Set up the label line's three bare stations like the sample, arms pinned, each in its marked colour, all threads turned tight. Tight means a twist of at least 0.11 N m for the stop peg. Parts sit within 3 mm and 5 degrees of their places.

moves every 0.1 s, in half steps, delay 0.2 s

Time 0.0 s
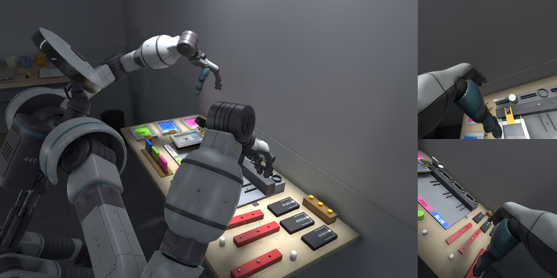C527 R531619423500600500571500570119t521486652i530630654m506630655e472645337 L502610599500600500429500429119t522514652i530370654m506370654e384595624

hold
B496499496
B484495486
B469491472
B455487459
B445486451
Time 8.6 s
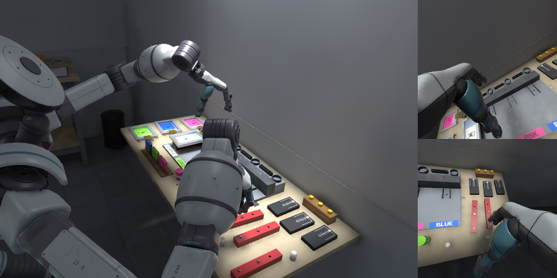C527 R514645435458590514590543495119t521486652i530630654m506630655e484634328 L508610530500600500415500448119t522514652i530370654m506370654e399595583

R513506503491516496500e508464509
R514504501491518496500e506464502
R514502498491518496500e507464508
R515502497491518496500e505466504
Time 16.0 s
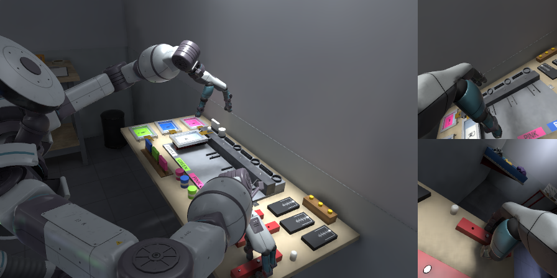C527 R542682405500600500550500413043t521526653i530589655m506590654e483602327 L508610530500600500415500448119t522514652i530370654m506370654e399595583

Rt500503500i500494500m500496500
Rt500503500i500494500m500496500
Rt500503500i500499499m500496500
Rt500504500i500501499m500496500
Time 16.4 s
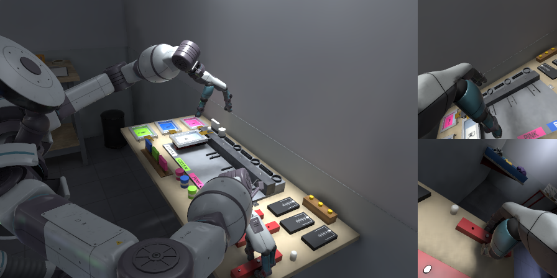C527 R542682405500600500550500413031t522531653i530582655m506584654e483602327 L508610530500600500415500448119t522514652i530370654m506370654e399595583

Rt500499500i500501500m500496500
Rt500505499i500495500m500499500
Rt501516496i500488497m500496498
Rt502527491i500482494m500493496
R500498500t503529490i500482493m500491496 L498498503
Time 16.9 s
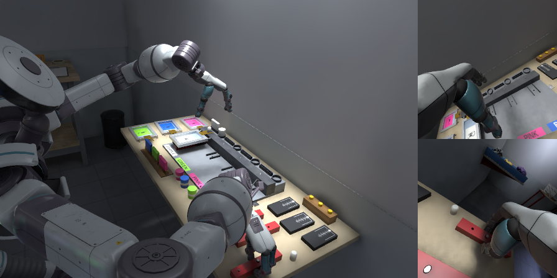C527 R542682405500600500550500413028t522533653i530581655m506581655e483602327 L508610530500600500415500448119t522514652i530370654m506370654e399595583

R499480504t503529490i499481494m500491497 L491492518
R496460512 L481484538
R486444542 L467484566
R476440575t503528491e527466551 L456490587e436506541
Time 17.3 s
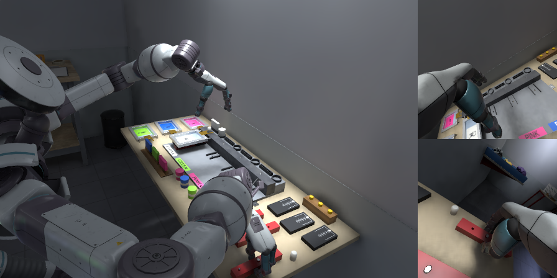C527 R542680406499600500550500413024t522536653i530580654m506580654e483602327 L507610532500600500415500448119t522514652i530370654m506370654e398595583

R470450603500498500500e539460575 L451500601e426512544
R468464611e542462587 L450504605e422516543
R467476613e543468596 L452510602e424522537
R467480613e539470600 L452508599e424520537
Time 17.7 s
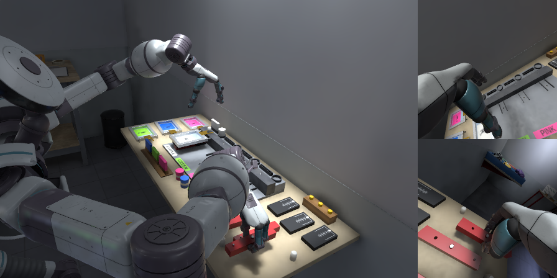C527 R537670421500600500550500414024t522536653i529580655m505580654e488597336 L499608550500600500415500448119t522514652i530370654m506370654e387596591

R466484615e536472605 L450510598e423520535
R464486613e530472609 L451510601e423520529
R464488616e523458615 L450512602e425520526
R464490616e515454615 L451514601e427520523
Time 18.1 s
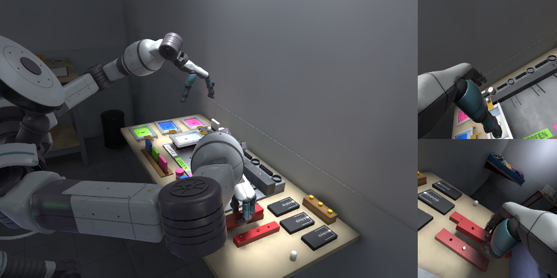C527 R530667444500600500550500414024t522536653i529580655m505580654e496591356 L489610570500600500415500448119t522514652i530370654m506370654e371600598

R466490615e513468615 L451516601e428520518
R464492613e505468615 L451514601e431518518
R464494613e496460620 L452514599e432518513
R466494615e493470618 L452516599e436516511
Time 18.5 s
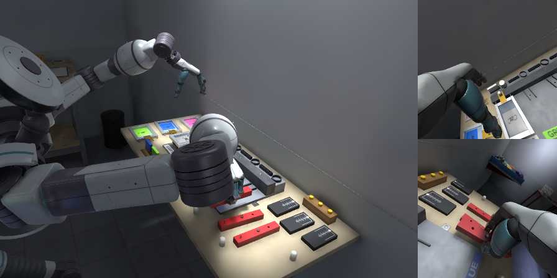C527 R523665467500600500550500414024t522536653i529580655m505580654e500583379 L479613590500600500415500448119t522514652i530370654m506370654e356604603

R466494615 L451518601
R466496615 L451516601
R466496615 L453518595
R464498613 L456522590e448512503
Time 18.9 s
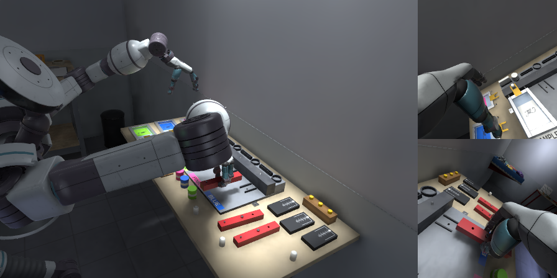C527 R516665490500600500550500413024t522536653i529580655m505580654e499578403 L469616611500600499415499448119t522514652i530370654m506370654e344608605

R464500613 L467524570501500498500
R464500613 L476524547
R464504613 L489518522
R467504613t502528491i500480493m501490496
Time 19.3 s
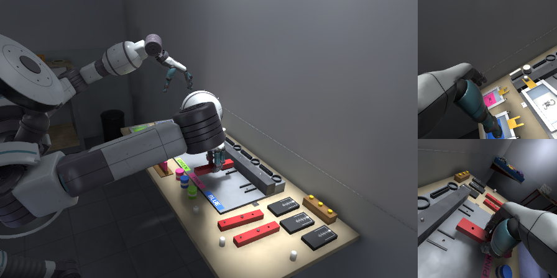C527 R510664511500600499550500413024t522536653i529580655m505580654e496580426 L462620626500600499415500448119t522514652i530370654m506370654e334610606

R465506612e457522606
R464510611e451522604
R465518609e447528603
R470524603e452548592
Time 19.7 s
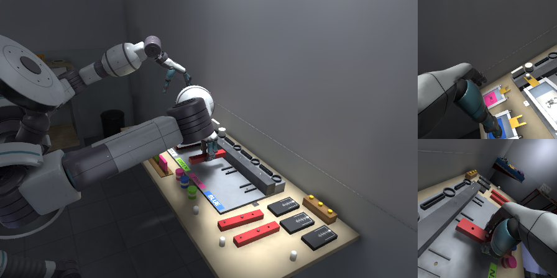C527 R502666536499600499550500413024t521536653i529580655m506580654e489586448 L460622629500600500415500448119t522514652i530370654m506370654e333612606

R478534571e471562564
R489538537e491562531 Le500496500
R499526512
hold
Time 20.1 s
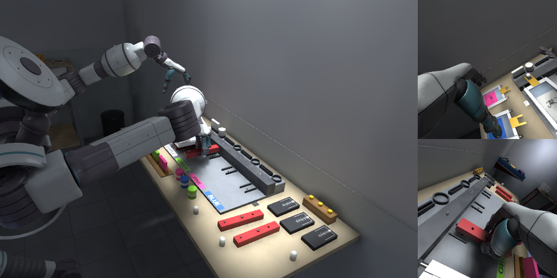C527 R496672554499600499550500414024t521536653i529580655m506580654e480595467 L460622629500600500415500448119t522514652i530370654m506370654e333612606

hold
hold
hold
hold
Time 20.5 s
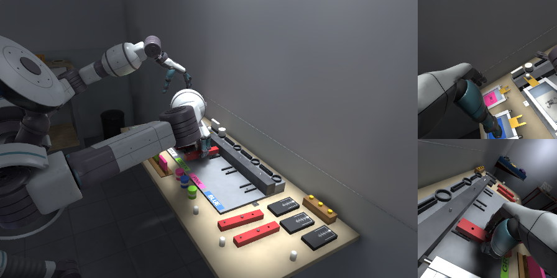C527 R496674555500600500550500414024t521536653i529580655m506580654e480600468 L460622629500600500415500448119t522514652i530370654m506370654e333612606

hold
R501498498
hold
R502500501
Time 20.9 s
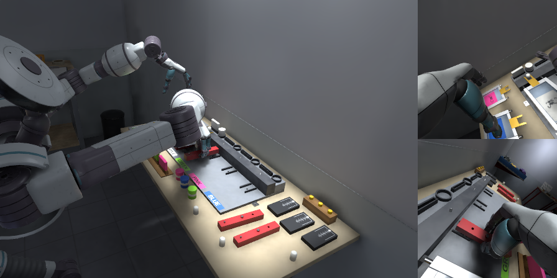C527 R496674555500600500550500414024t521536653i529580655m506580654e480600468 L460622629500600500415500448119t522514652i530370654m506370654e332612606

R504502501500502500500e502512501
R507506500498502499500e501520506
R509508502e502522501
R508508503500500497500e500518503
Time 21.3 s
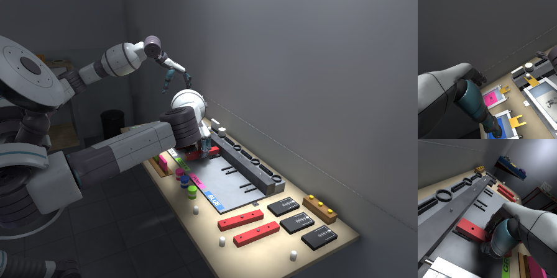C527 R497675555500600500550500413024t521536653i529580655m506580654e480600468 L460622629500600500415500448119t522514652i530370654m506370654e333611606

R506508502e502518501
R503508500e502512501
R500510500e501508498
R500508500e500502500
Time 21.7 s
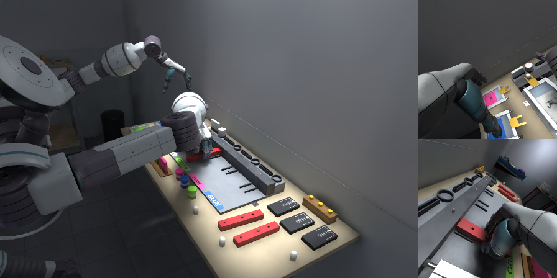C527 R498677556501600499550499413024t521536653i529580655m506580654e480605469 L460622629500600500415500448119t522514652i530370654m506370654e333611606

R502508501
R503504502
R504502501
hold
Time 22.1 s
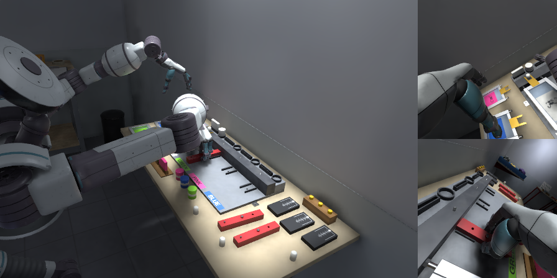C527 R499679556501600499550499413024t521536653i529580655m506580654e480606469 L460622629500600500415500448119t522514652i530370654m506370654e333612606

R502498501
R502498501
hold
R502500501t502523493i500484495m500492497
Rt501509498i500494498m500497499
R502498501t500499500i500501500m501500500
Rm500501500
hold
R500498500t501500500i500501500m500501500
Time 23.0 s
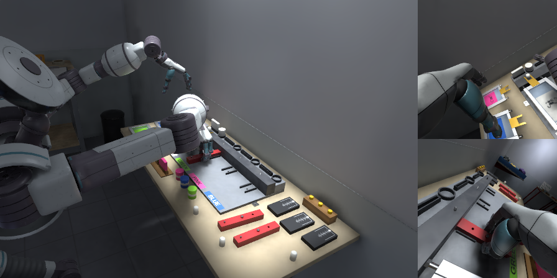C527 R499679556501600499550499413025t521535653i529580655m506581654e480607469 L460622629500600500415500448119t522514652i530370654m506370654e333612606

R500494500t501498500i500502500m500503500
R500484500t501494500i500507500m500507500
R500472500t500492500i500508500m500507500
R501464496t500495500i500505500
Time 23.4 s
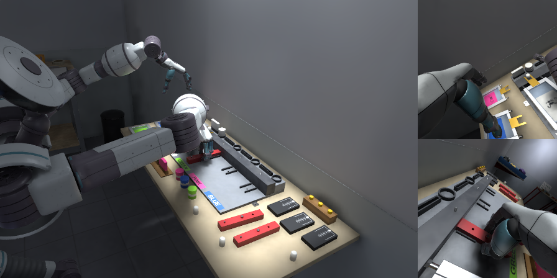C527 R499678556501600499550499413030t521533653i529582655m506583654e480606469 L460622629500600500415500448119t522514652i530370654m506370654e333612606

R503460490500502500500e503468490
R511466466e515448471
R520474437e524428445
R531480410500502500500e530412425
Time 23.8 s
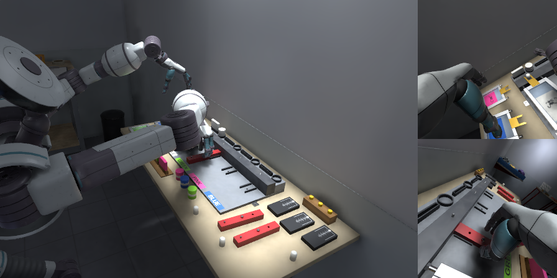C527 R499673556501600499550499413043t521526653i529589655m506590654e480602468 L460622629500600500415500448119t522514652i530370654m506370654e333612606

R533488394e531416413 L500502497
R536488389500504503500e536434404
R535494388e541466400
R536498389498504503500e533466404
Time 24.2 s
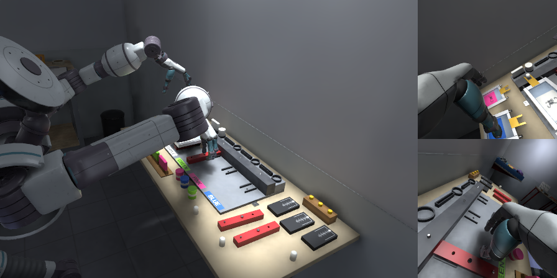C527 R505668539502600500548499412043t521526653i529589655m506590654e486586455 L460622629500600500415500448119t522514652i530370654m506370654e332612606

R537498392e521456410
R537496392499504502500e518458408
R534498390e521476400
R536498389e520484397
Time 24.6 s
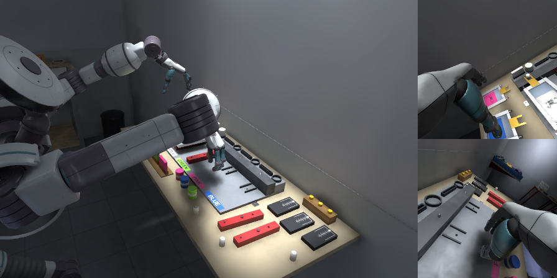C527 R512667517501600500546499411043t521526653i529589655m506590654e492578435 L460622629500600500415500448119t522514652i530370654m506370654e332611606

R535500391499502502500e518490398
R537502392500504500500e514494403
R535502391500504500500
R535502391e512514396
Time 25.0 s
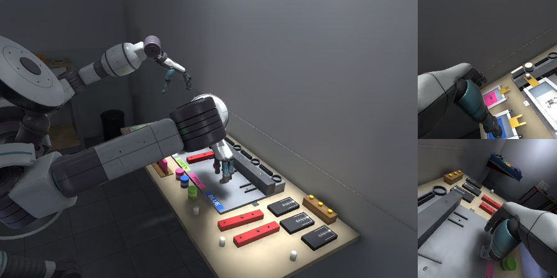C527 R519667495500600500545500411043t521526653i529589655m506590654e496574414 L460622629500600500415500448119t522514652i530370654m506370654e332612606

R535504391499504502500
R536508394
R534512400e496510409
R525516421498502499500e495508431
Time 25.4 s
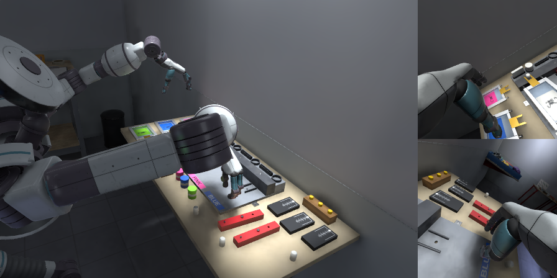C527 R525667476500600501543500410043t521526653i529589655m506590654e498575392 L460622629500600500415500448119t522514652i530370654m506370654e332612606

R517518445e497508455
R508516473
R504508491
hold
